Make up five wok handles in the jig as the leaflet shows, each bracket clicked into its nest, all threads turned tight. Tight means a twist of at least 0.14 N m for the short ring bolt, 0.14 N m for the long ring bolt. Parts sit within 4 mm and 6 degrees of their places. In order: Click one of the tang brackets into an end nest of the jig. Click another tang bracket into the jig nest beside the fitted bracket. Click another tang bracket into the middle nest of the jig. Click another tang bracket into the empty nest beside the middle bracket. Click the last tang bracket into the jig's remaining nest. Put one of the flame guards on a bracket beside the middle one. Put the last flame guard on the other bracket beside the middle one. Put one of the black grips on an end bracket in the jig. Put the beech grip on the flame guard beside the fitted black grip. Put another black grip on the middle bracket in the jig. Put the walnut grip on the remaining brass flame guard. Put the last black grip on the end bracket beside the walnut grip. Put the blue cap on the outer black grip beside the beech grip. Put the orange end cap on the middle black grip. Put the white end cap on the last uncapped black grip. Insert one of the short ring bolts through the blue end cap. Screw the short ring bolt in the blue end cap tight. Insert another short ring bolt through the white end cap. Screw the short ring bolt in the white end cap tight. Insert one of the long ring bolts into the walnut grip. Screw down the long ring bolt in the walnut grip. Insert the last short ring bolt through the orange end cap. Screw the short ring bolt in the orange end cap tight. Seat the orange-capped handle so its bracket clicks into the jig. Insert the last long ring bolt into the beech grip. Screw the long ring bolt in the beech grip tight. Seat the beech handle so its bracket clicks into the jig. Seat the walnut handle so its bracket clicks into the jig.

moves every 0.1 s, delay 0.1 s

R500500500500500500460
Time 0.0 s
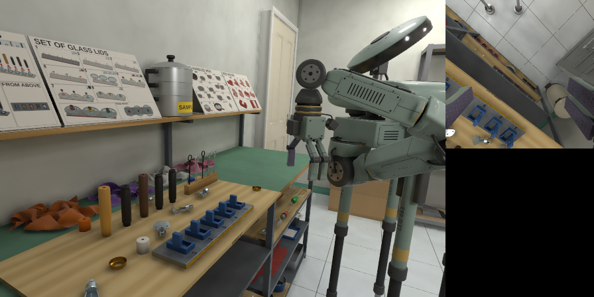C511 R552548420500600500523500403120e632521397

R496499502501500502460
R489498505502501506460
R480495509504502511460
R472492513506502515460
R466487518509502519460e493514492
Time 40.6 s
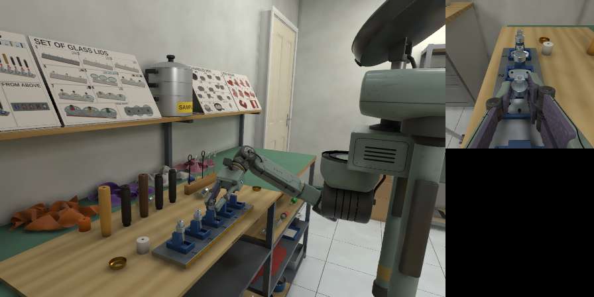C511 R495584450456545422413500549022e601599488

R499511497503500498500
hold
R499509497
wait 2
R499505498500499499500
R500502500499499500500
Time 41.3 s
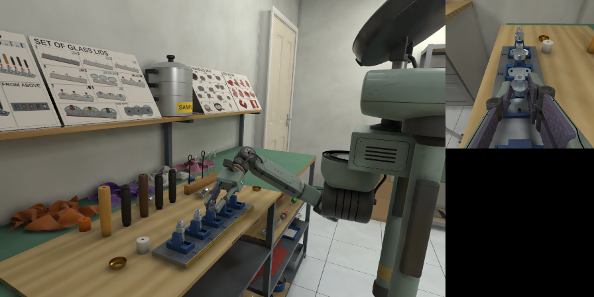C511 R495585450456546423413500549022e601599488

R500500500
R501498501
R501497501
hold
hold
R501497501499500501524
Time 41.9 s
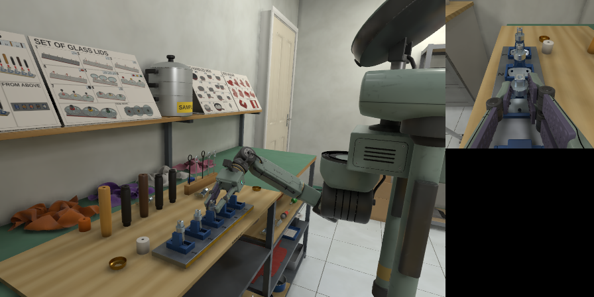C511 R495585450456545422413500549022e601599487

hold
hold
hold
hold
hold
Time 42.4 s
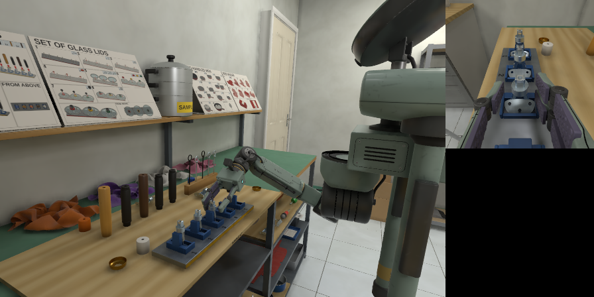C511 R495584451456544422413500549046e601599487

R501492502
R503478506
R503471510503506498500
R499473512506516495500
R492479513508525494500
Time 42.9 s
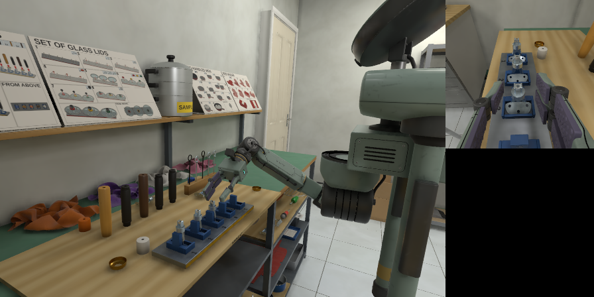C511 R496575454452548426416500555046e602593490

R485485514508529493500
R477489516506530493500
R470490519504531494500
R465489522503533494500
R462488524502533494500
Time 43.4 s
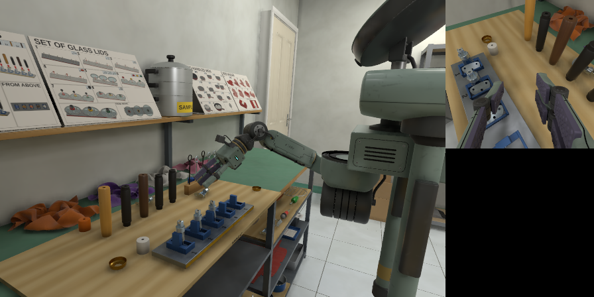C511 R484568463430563467458501591046e609570493

R460488524502533495500
R457488525501534496500
R457488526500534496500
R456487526500535495500e440452495
R456486526500535495500e428477498
